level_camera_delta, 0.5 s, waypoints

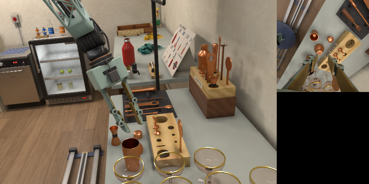R -65 491 781, 35 91 -22, 83 -19 53, 48. Camera 613, -4 43 90, 100 8 0

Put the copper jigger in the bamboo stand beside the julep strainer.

R423511544536552535500
